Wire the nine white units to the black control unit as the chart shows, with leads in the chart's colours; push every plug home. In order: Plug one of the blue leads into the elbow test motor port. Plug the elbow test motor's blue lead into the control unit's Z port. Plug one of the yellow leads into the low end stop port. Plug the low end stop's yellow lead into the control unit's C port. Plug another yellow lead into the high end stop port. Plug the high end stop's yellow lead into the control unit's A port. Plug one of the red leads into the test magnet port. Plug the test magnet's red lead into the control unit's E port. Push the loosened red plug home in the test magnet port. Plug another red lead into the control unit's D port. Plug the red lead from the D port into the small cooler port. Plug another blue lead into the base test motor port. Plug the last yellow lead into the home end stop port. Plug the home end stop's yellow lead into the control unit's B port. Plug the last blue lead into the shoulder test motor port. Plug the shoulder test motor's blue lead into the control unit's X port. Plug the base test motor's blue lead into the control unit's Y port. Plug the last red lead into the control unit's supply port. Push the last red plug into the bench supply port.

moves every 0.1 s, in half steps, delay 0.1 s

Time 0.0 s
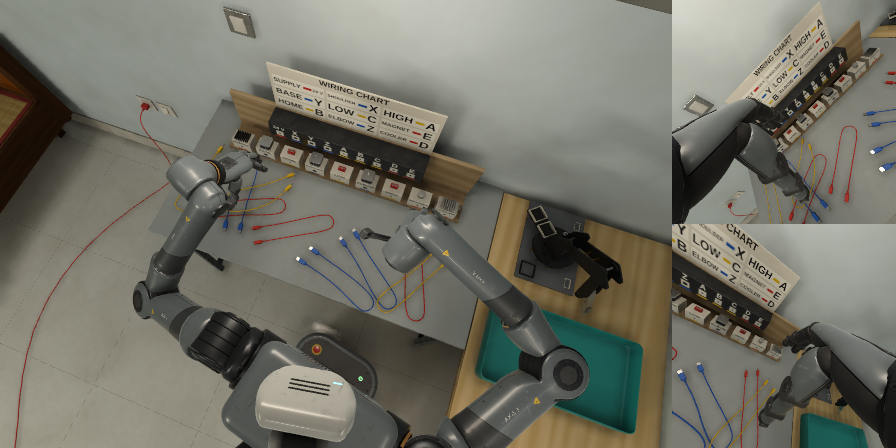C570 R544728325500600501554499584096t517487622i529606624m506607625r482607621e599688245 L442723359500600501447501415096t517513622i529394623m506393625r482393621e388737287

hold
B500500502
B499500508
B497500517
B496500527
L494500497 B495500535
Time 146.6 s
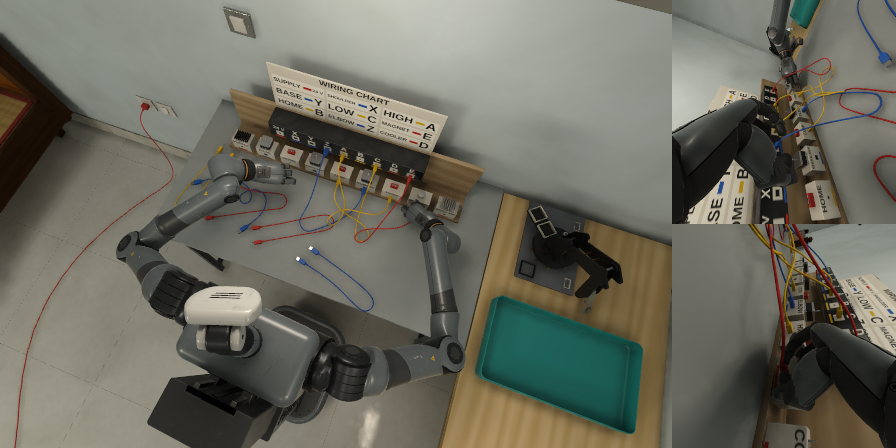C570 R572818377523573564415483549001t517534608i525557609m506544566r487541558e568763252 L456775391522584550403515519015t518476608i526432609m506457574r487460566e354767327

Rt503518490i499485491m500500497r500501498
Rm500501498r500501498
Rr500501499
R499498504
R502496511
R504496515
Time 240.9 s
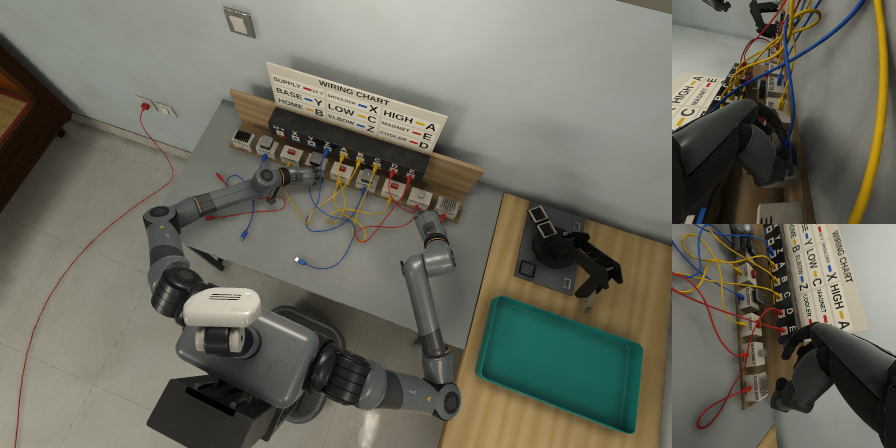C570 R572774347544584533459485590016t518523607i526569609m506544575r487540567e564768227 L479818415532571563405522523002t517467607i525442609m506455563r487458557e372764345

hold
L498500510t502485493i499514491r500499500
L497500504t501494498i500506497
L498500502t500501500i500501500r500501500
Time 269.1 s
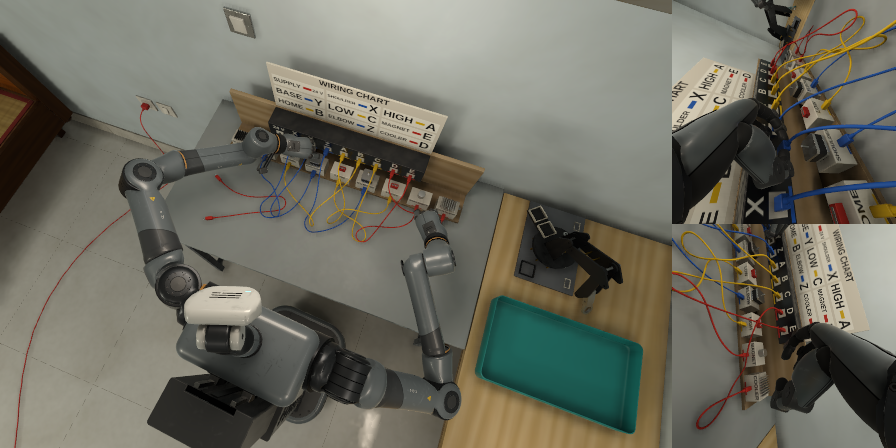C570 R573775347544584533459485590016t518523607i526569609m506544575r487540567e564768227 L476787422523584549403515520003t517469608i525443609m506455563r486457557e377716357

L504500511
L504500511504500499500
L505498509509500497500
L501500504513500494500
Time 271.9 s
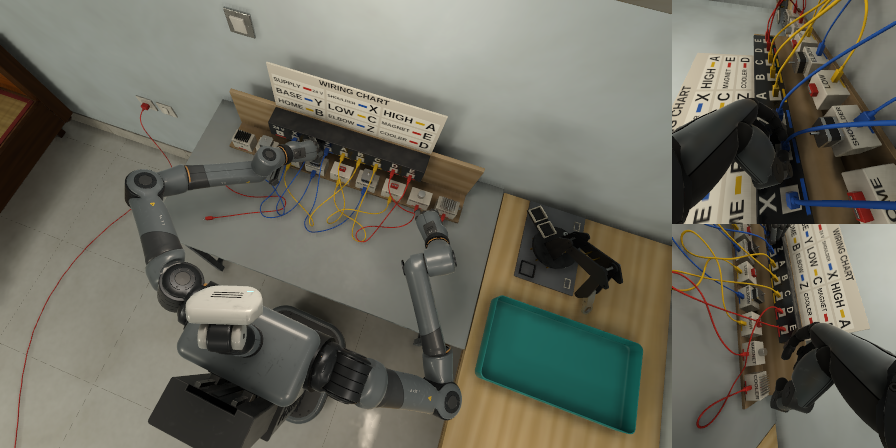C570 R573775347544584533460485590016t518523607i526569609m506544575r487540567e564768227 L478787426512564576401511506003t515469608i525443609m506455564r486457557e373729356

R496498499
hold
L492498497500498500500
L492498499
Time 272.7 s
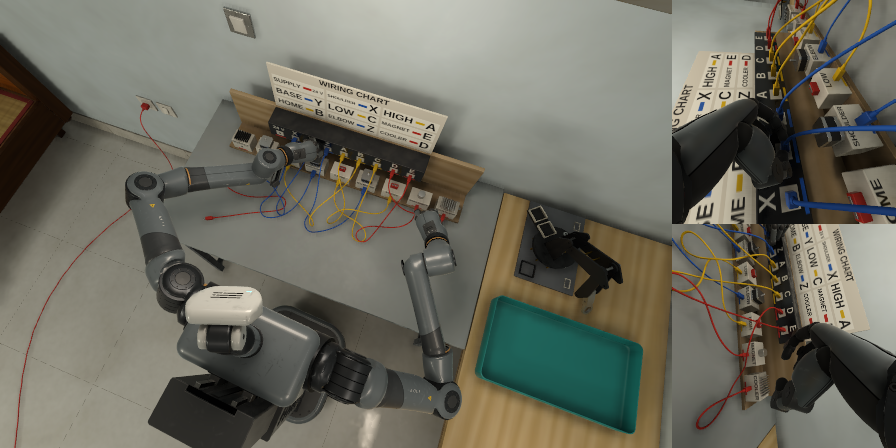C570 R573775347544584533459485590016t518523607i526569609m506544575r487540567e564768227 L478787426512562578401515503003t515468608i525443609m506455564r486457557e372733355

R498500500 L496496513506488491500
L495496515505492493500
hold
hold
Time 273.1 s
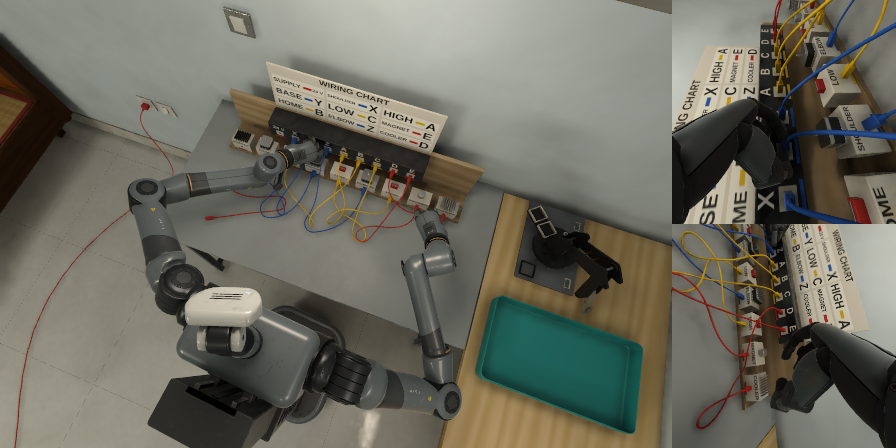C570 R573774347544584533459485590016t518523607i526569609m506544575r487540567e564768227 L478787427512559580402520500003t516468607i525443609m506455564r486457557e371738354

L492496509t505485493i499514491
L491496507t502494498i500506497
Lt500501500i500501500
L493496505i500500499
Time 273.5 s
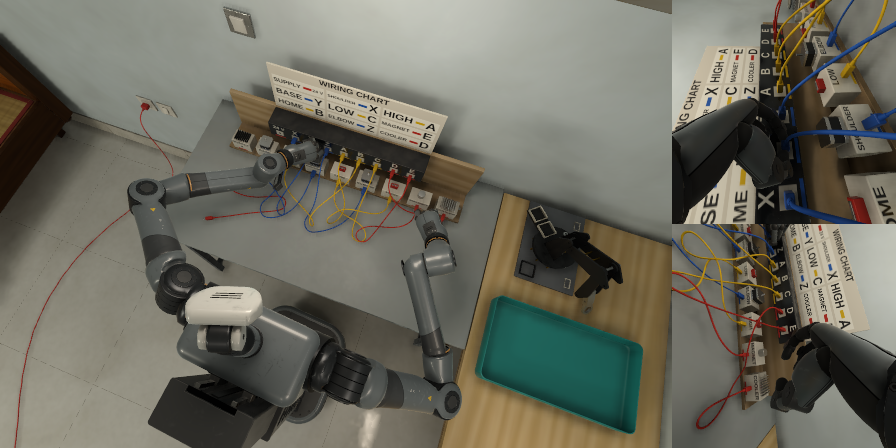C570 R573775347544584533459485590016t518523607i526569609m506544575r487540567e564768227 L478786427511559580402520499004t516469608i525442609m506455564r486457557e371737354

L494490501t500501500i500500499
L495480493t500501499i500499499
L491458480t500504499i500498499
L483442471498498502500t500509501i501490500m500501505r500501504
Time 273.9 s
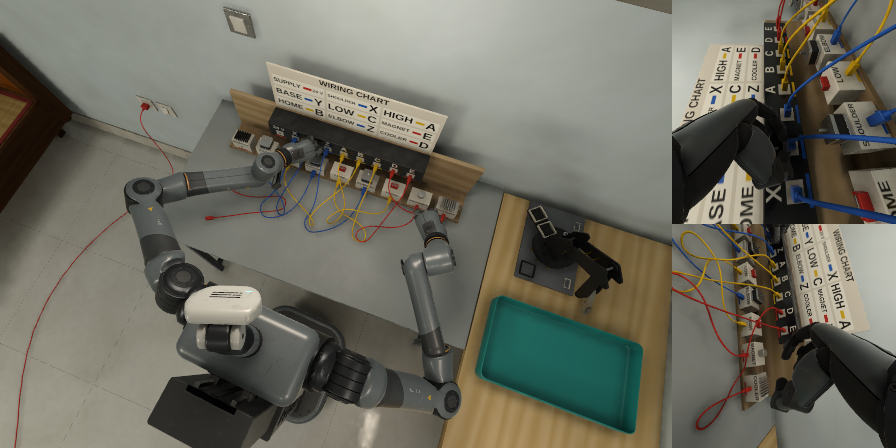C570 R573775348544584533459485590016t518523607i526569609m506544575r487540567e564768227 L476782425511559580402520498007t516471607i525440609m506455564r486457557e368733354

L463442467496492501500t501506501m500500506r500501505
R501498496 L444460470494486501500m500500506r500501505
L422496480492478501500m500500506r500501505
R500500500 L402524489488472500500m500501505r500501505
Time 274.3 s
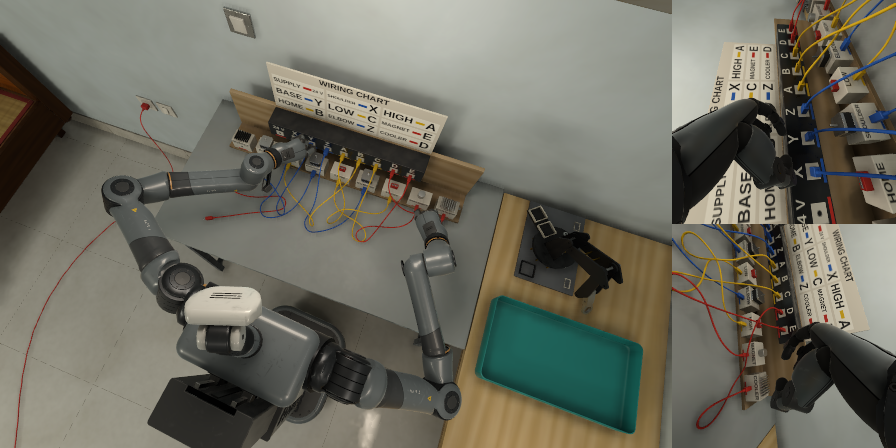C570 R573774347544584533459485590016t518523607i526569609m506544575r487540567e564768227 L464774419503562578403519488018t516477608i526431609m506456571r487459563e360723348

L393542496486470500500
R498500502 L391550497486470498500e462482461
L393552498488468498500r500500501
L395550498488468498500
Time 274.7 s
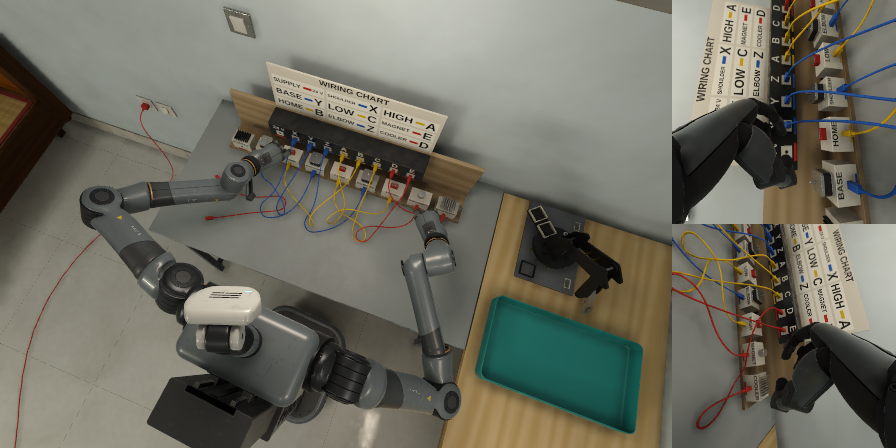C570 R572775347544584533459485590016t518523607i526569609m506544575r487540567e564768227 L441784418487569571408519465017t517477608i526430609m506457574r487460566e351720339

L393552498486468498500
L392550499487470496500t501499500
L392550499487470496500
L392552499489468496500
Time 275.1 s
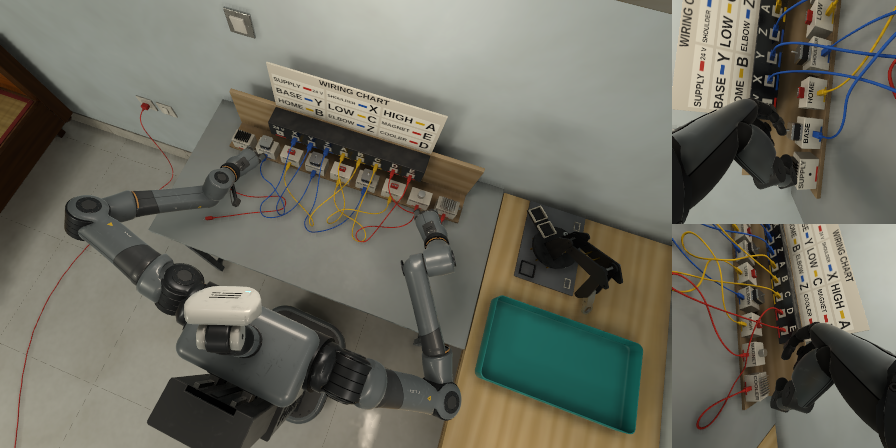C570 R573775347544584533459485590016t518523607i526569609m506544575r487540567e564768227 L417795417475577559420517443017t517477608i526430609m506457574r487460567e345717332

L391552499489468494500
L395550498489470494500
L407548498491474494500
L425550499493478495500
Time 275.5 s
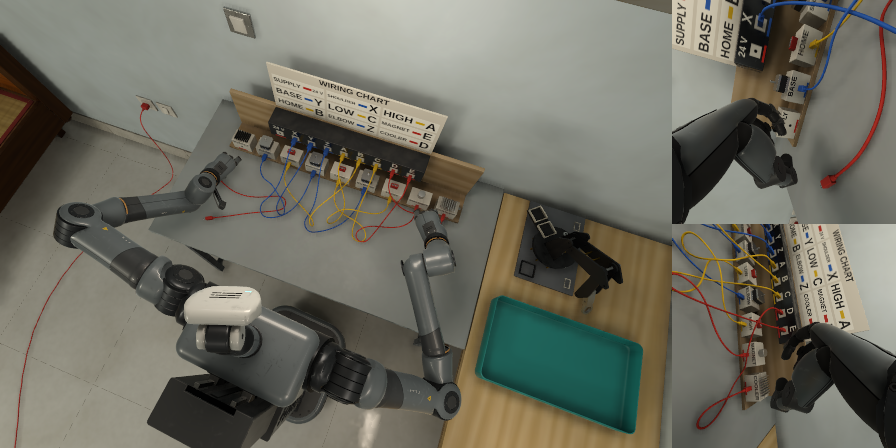C570 R573775347544584533459485590016t518523607i526569609m506544575r487540567e564768227 L395806416467582547435516426016t517476608i526430609m506457574r487460567e343716327

L453556500494486497500
L478556498498492500500
L494534499
L500512500500500500500
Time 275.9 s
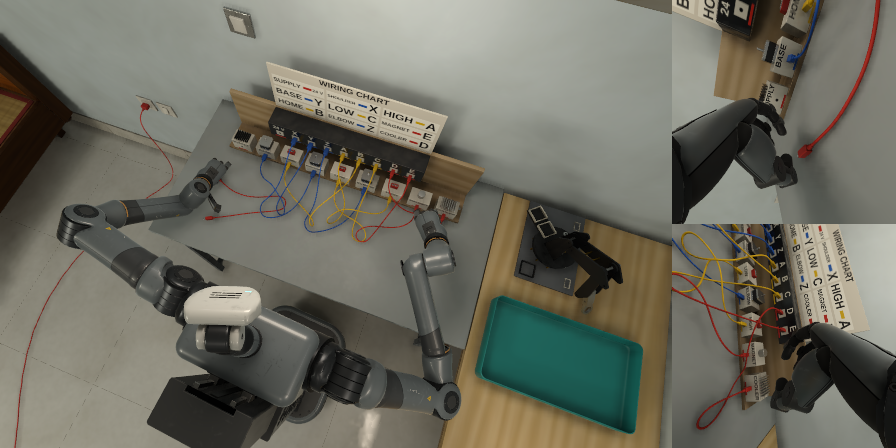C570 R572775347544584533459485590016t518523607i526569609m506544575r487540567e564768227 L388817416465583542441515421016t517476608i526430609m506457574r487460567e343721329

hold
L500498498
L500500498
L500506500
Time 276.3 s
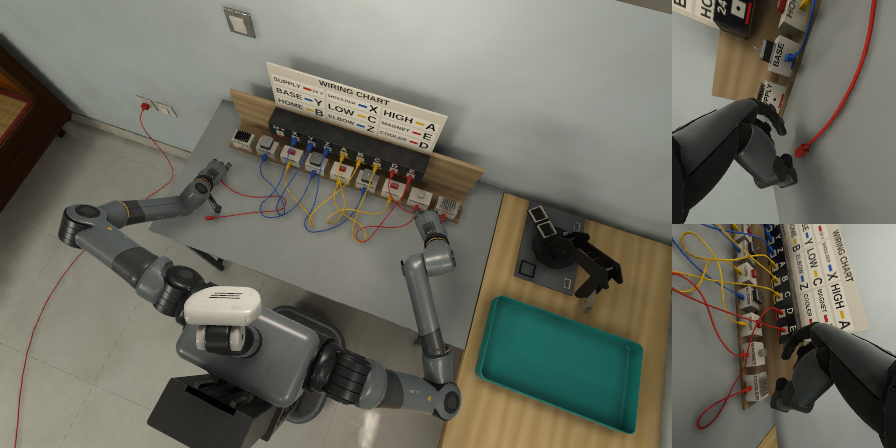C570 R573775347544584533459485590016t518523607i526569609m506544575r487540567e564768227 L388817416465583542441515421016t517476608i526430609m506457574r487460567e343721329

L500514500t500498499i500503500
L498524498500502500500t500496499i500505500
L496532497t500496500e506512511
L496528499498502498500t500497500i500505500
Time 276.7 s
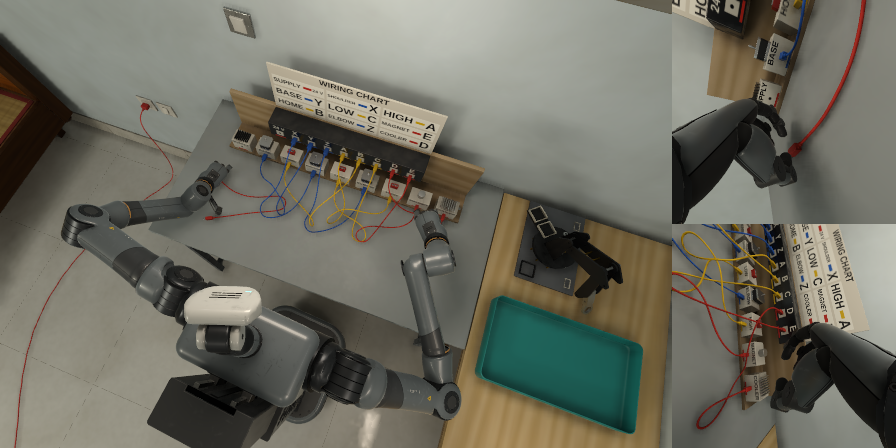C570 R573775347544584533459485590016t518523607i526569609m506544575r487540567e564768227 L387822416465583543440515421011t517473607i526435609m506457574r487460567e344723331

L500518500t500498500i500505500
L498510498t500498500i500505500
Lt500498500i500505500
Lt500497500i500505500
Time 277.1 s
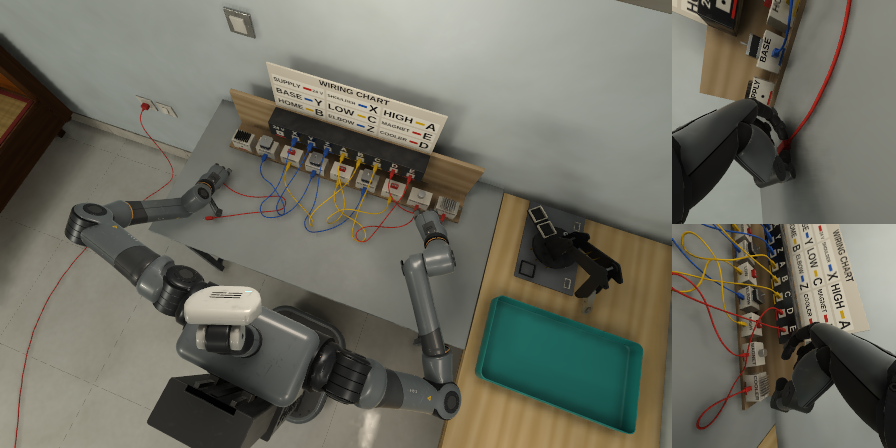C570 R573775347544584533459485590016t518523607i526569609m506544575r487540567e564768227 L387825416466584542440515422006t518471608i525440609m506457574r487460567e344724331

Lt500497500i500505500
Lt500497500i500505500
Lt500498499i500502499
L500500500t501492496i499508495m500500498r500500498
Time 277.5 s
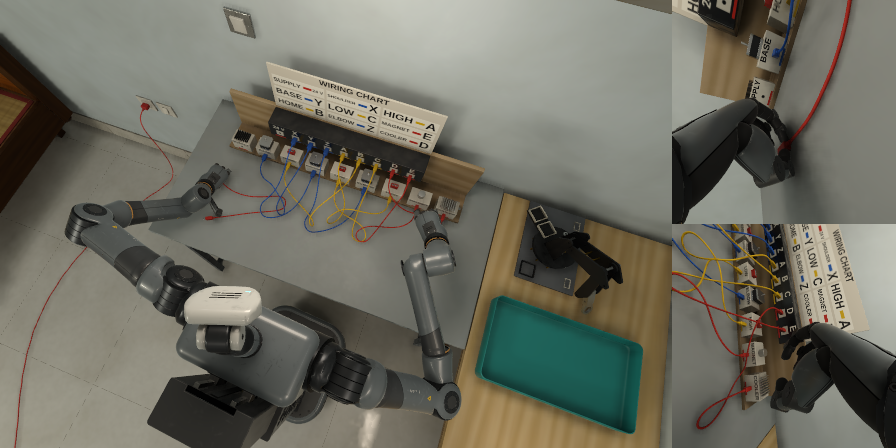C570 R573775347544584533459485590016t518523607i526569609m506544575r487540567e564768227 L387824416466584542440515422002t517469608i525444609m506457574r487460567e344724331

Lt502486493i499513491m500500497r500500497
Lt501491495i499509494m500500497
L500490500t501494497i499506496m500500497r500500497
L500476500m500500497r500500497
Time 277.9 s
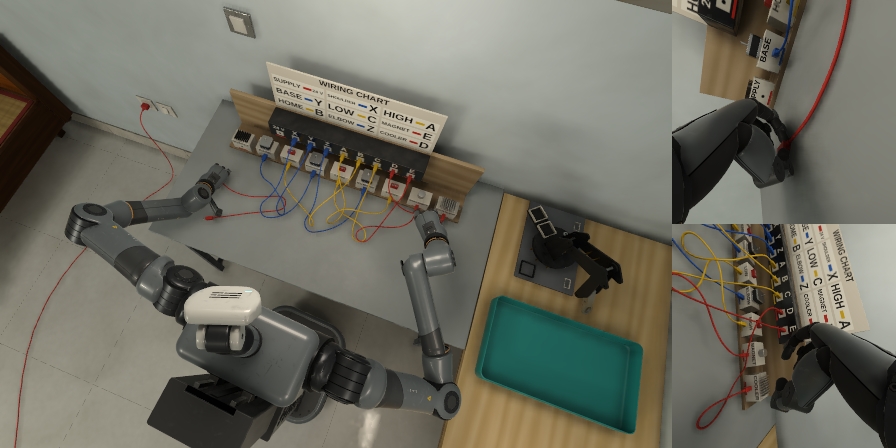C570 R573775347544584533459485590016t518523607i526569609m506544575r487540567e564768227 L387824416466584542440515422001t517468607i525445609m506457571r487460563e344724331

L506452501500504500500m500500497r500500497
L514428500500508502500m500500497r500500497
L535420500500520500500
L563426501500536500500m500500497r500499497
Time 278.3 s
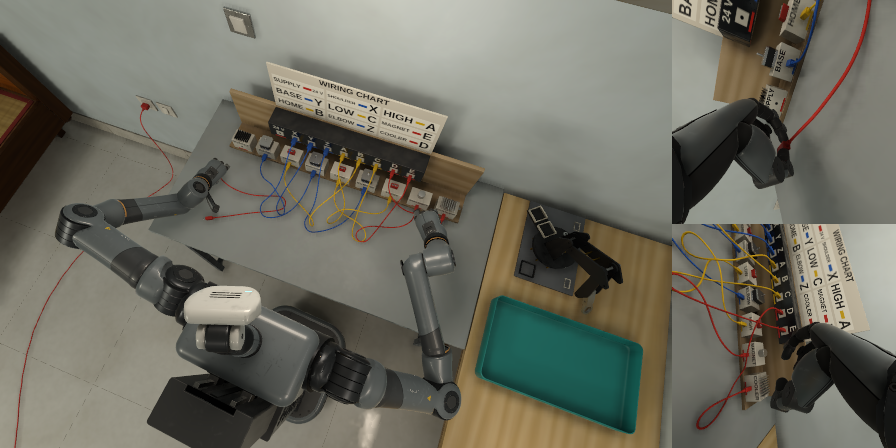C570 R572775347544584533459485590016t518523607i526569609m506544575r487540567e564768227 L391810416469584545434515427001t517468607i525445608m506457567r487460560e343716327

L587436503500550500500t502493497m500500497
L603444506500560498500t502491497i499508495
L592454506500554498500t502489496i499510494m500499498r500499499
L566470503500540500500t502488495i499511493
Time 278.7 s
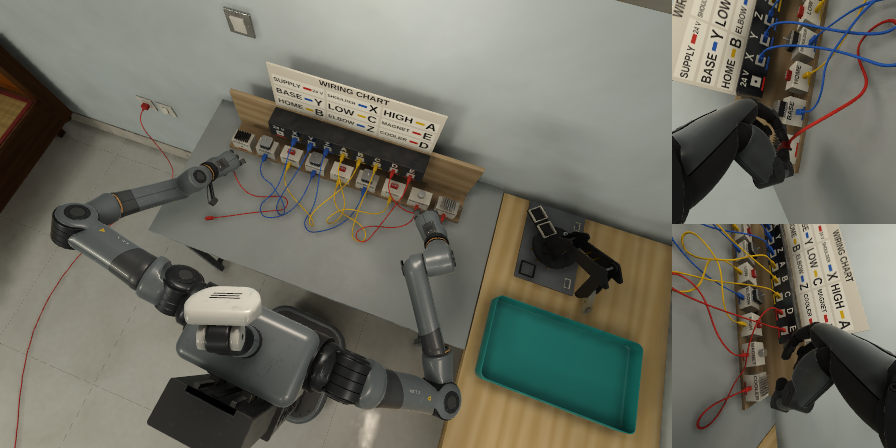C570 R573775347544584533459485590016t518523607i526569609m506544575r487540567e564768227 L411798417488584554411515457001t517468607i525445609m506456564r487458557e343715328

L550478503500530500500t503486493i499513491r500499499
L546478502498526500500t503485492i499514490
L548476502498528498500
L572464505500542498500t503484492i499516490
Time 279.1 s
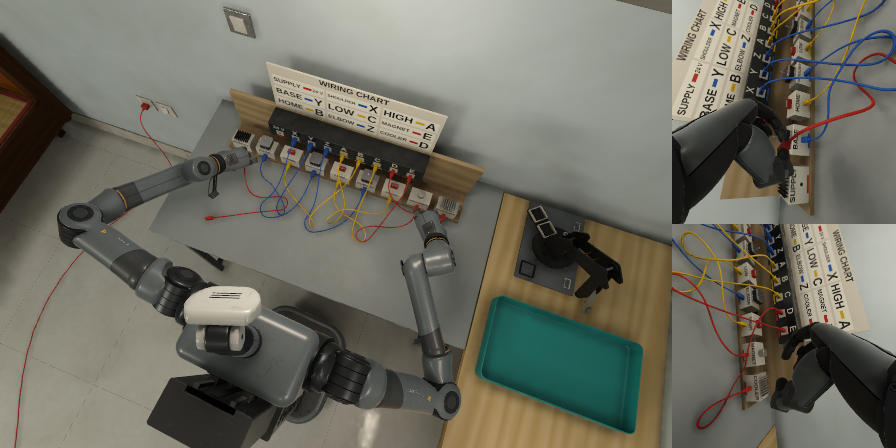C570 R572774347544584533459485590016t518523607i526569609m506544575r487540567e564768227 L421794417498584555404514475001t517467607i525445609m506455563r486457556e343719329

L591458504500554500500t503483492e520558536
L590456508500552500500i499517489e533552546
L570468506500540500500
L545486508500524498500
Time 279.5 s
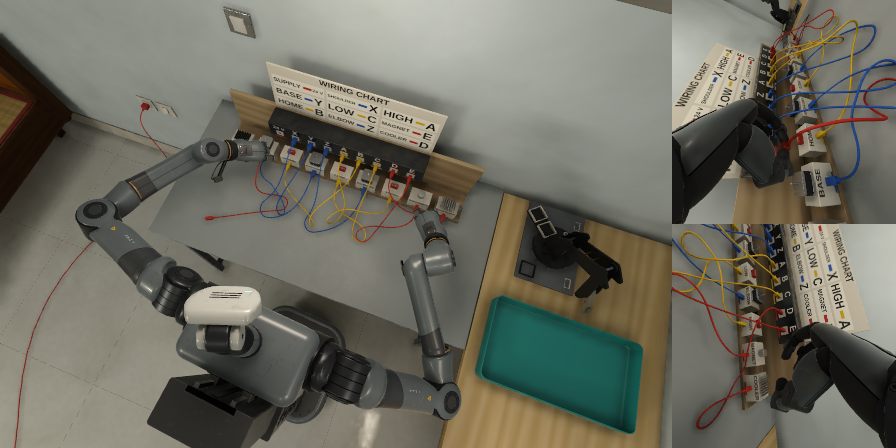C570 R573775347544584533459485590016t518523607i526569609m506544575r487540567e564767227 L441785419519584552402514513001t517468607i525445609m506455563r486457556e349730338

L522506512500510498500
R500498500 L514510525
L515504539500500500500t503486493i499513491m500499500
L520502548t502490496i499509494m500499499r500499499
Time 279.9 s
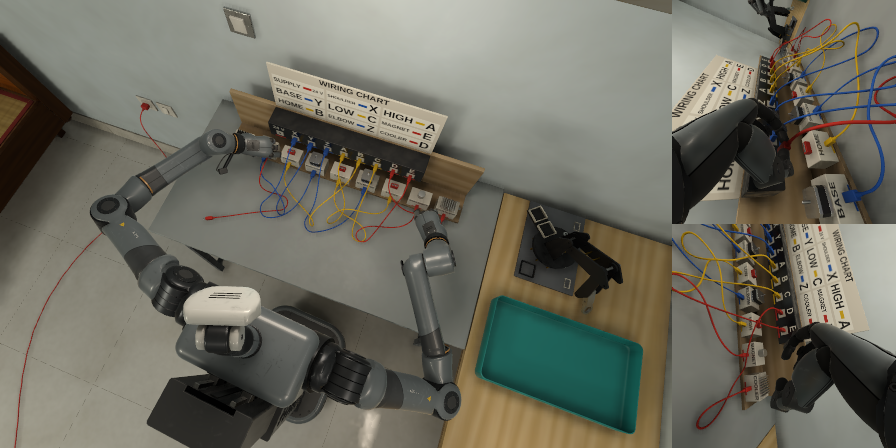C570 R572774347544584533459485590016t518523607i526569609m506544575r487540567e564767227 L445786424522583551403515518001t517468607i525445609m506455563r486457556e354735343

L520500548t502492497i499508495
L516500537t502491496i499509494
L508500522t502489495i499511493m500500501r500500501
L502498511i499510494
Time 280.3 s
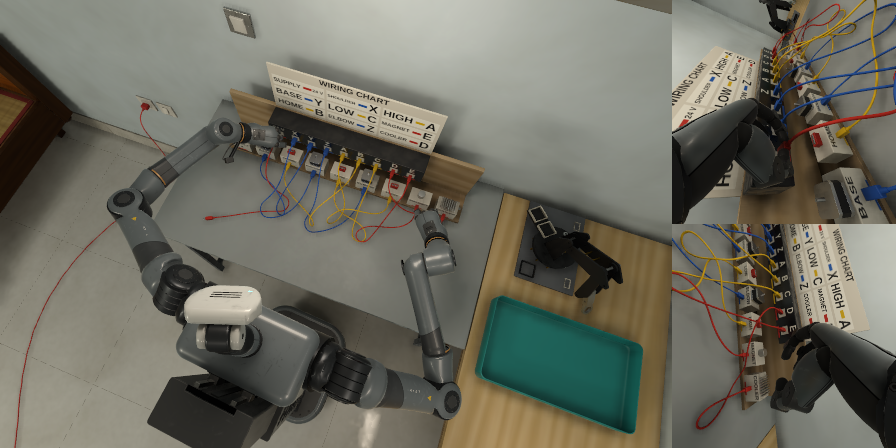C570 R573775347544584533459485590016t518523607i526569609m506544575r487540567e564767227 L448786432522584550403515517002t517468607i525445609m506455563r486456556e361738348

Lt502491497i499508495
hold
hold
L500502500
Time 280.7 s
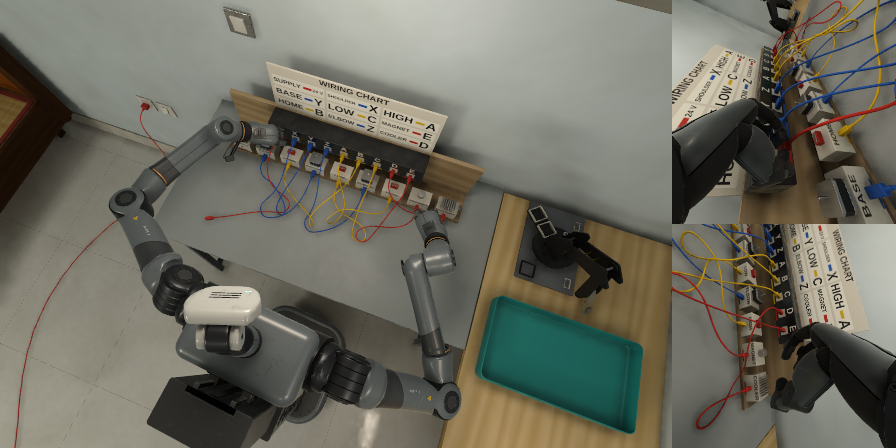C570 R573775347544584533459485590016t518523607i526569609m506544575r487540567e564767227 L448786433522584550403515517002t517468608i525445609m506455563r486456557e361738348

L500506500502498500500
L500508500
L502508500
L502506502500498500500
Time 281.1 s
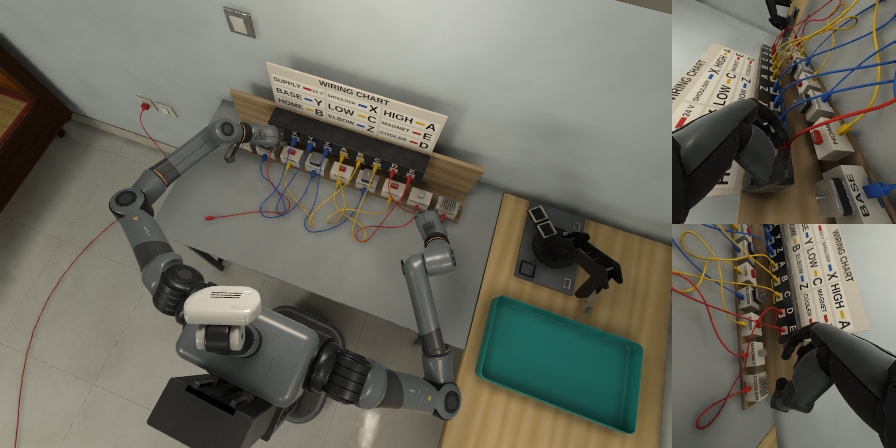C570 R573774347544584533459485590016t518523607i526569609m506544575r487540567e564767227 L448787433521583551402514517002t517468608i525445609m506455563r486456557e361739348

L503502505
L503500509
L504500511
L504500511504500499500
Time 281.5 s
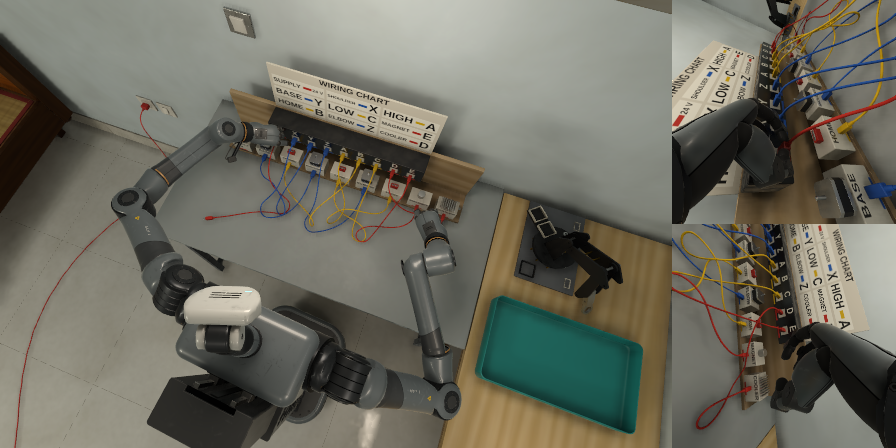C570 R573774347544584533459485590016t518523607i526569609m506544575r487540567e564767227 L449788434521583552402514516002t517468608i525445609m506455563r486456557e363740349

L503500509509500497500
L501498504513500496500t502491496i499509494
L501498504515500495500t503489495i499511493
L499500504513500494500t503487494i499512492
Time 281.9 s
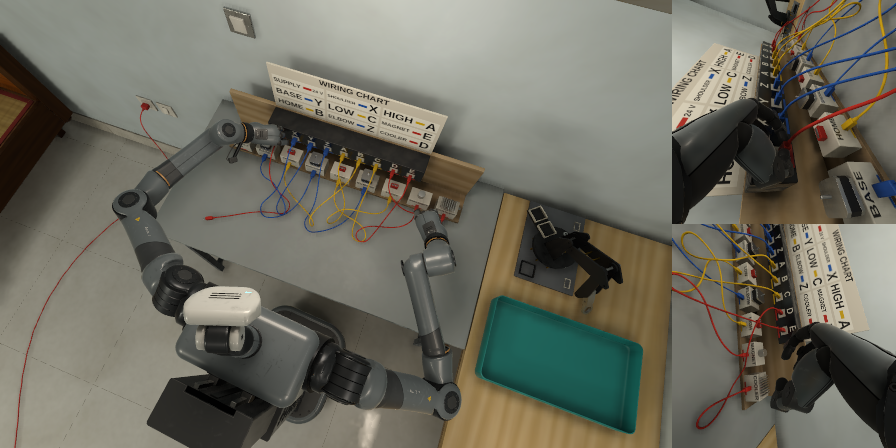C570 R573774347544584533459485590016t518523607i526569609m506544575r487540567e564767227 L449787435523578558403516517002t517468608i525445609m506455563r486457557e361742347

L499500504511500496500t503485493i499514491
Lt503484492i499515490
Lt503482491i499516488
hold
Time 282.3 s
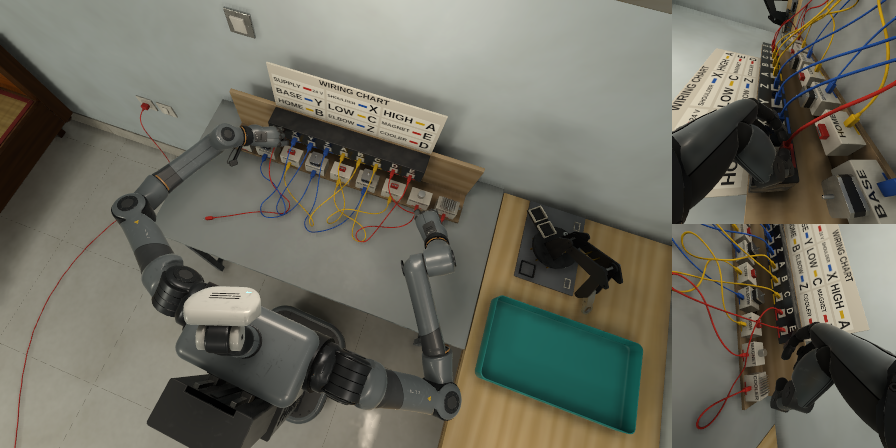C570 R573774347544584533459485590016t518523607i526569609m506544575r487540567e564767227 L450787435524575561403516518001t517468608i525445609m506455563r486456557e360743346

hold
Li499516489
L501498506
L502496513
L503496517
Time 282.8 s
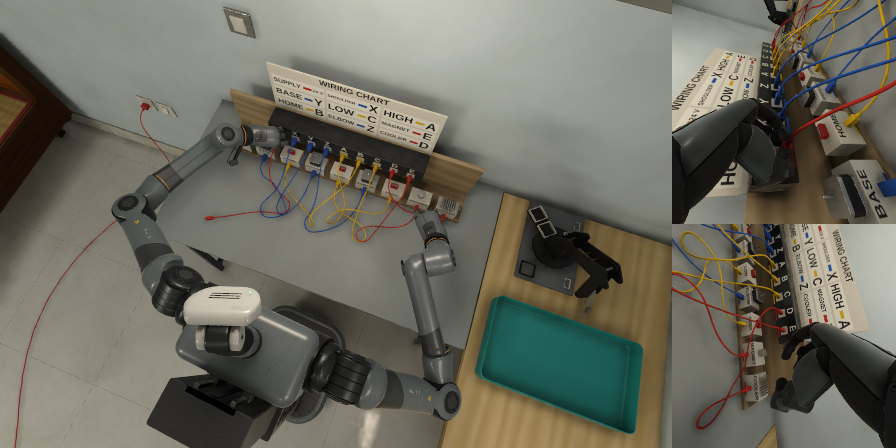C570 R573774347544584533459485590016t518523607i526569609m506544575r487540567e564767227 L450787436524575561403516518001t517468608i525445609m506455563r486456557e361744347

L502496521
L502498521
hold
hold
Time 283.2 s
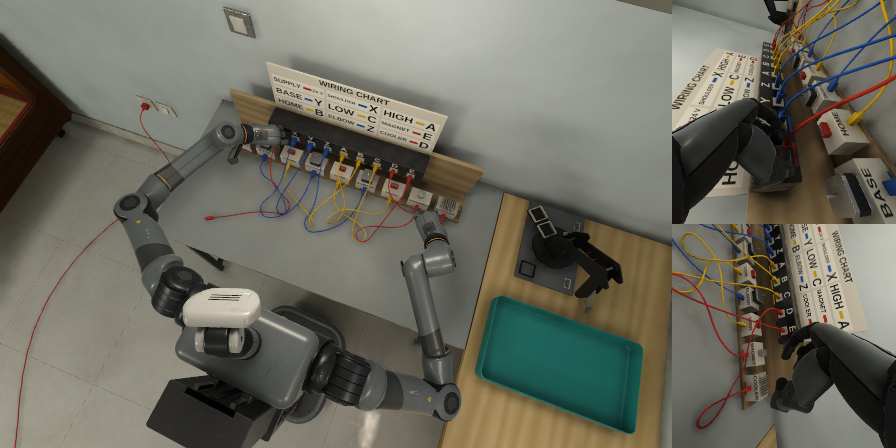C570 R572774347544583533459485590016t518523607i526569609m506544575r487540567e564767227 L450787437525575562403516519001t518468607i525445609m506455563r486457556e362744347

R501504504 L503500517
hold
hold
L500500512505498497500
L497500508509496495500
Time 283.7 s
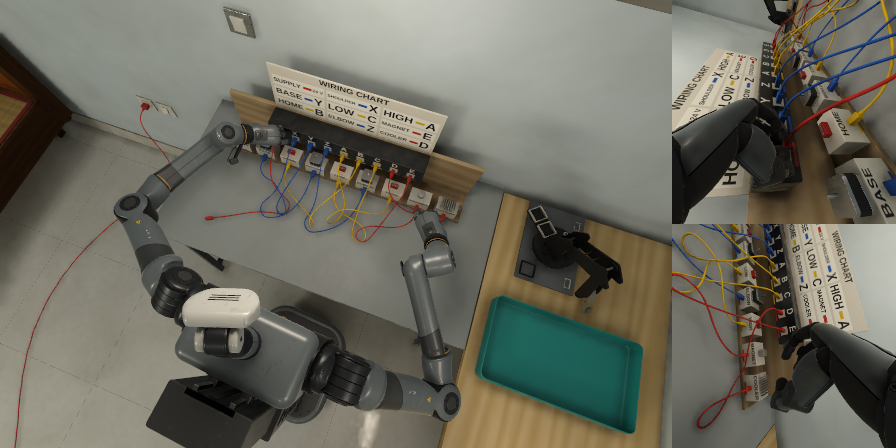C570 R572774347544583533459485590016t518523607i526569609m506544575r487540567e564768227 L450787437525575562403516519001t518468607i525445609m506455563r486457556e362744347

L494500501509496495500
R500500502 L490498496509498497500
L492498497506498499500
L494498497
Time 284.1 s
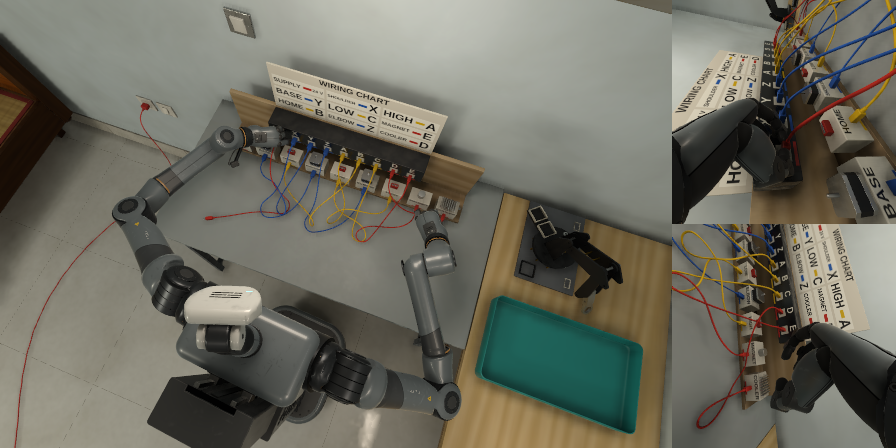C570 R573775347544584533460485590016t518523607i526569609m506544575r487540567e564768227 L450787437526569567403518519001t517467608i525445610m506455563r486457557e359746344

R498498500
L494498499
hold
L496498499502498498500
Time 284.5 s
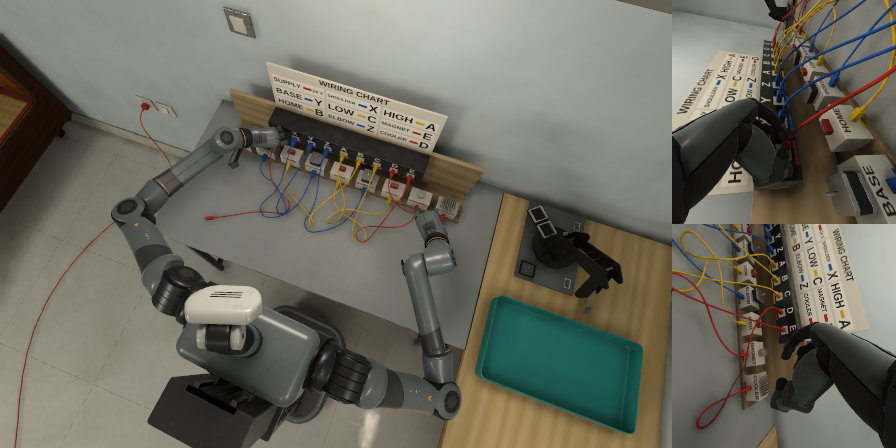C570 R573775347544584533460485590016t518523607i526569609m506544575r487540567e564767227 L449787437526569568403518518001t516467608i525445610m506455563r486457557e359746344

L497498504502496498500
L499498508502492498500
R500500498 L502498513504490499500
L501496516504492499500
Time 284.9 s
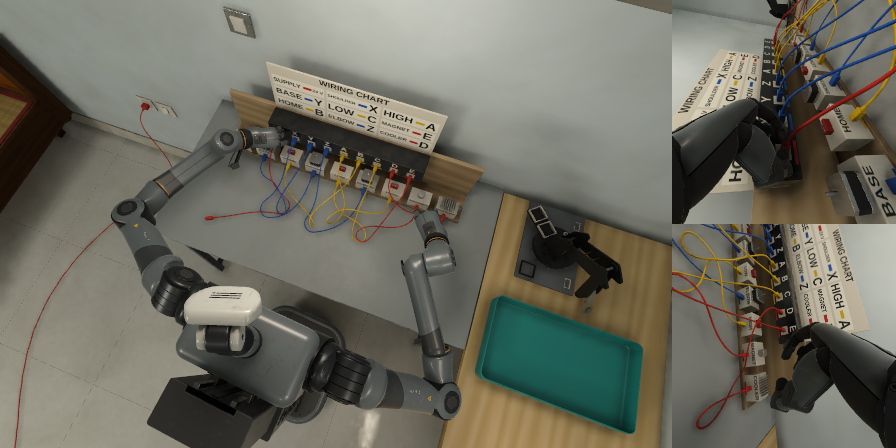C570 R573774347544584533459485590016t518523607i526569609m506544575r487540567e564767227 L449787437525568569403519516001t516467608i525445610m506455563r486457557e359747344

L501496516504494499500
hold
L498498514
L500498514
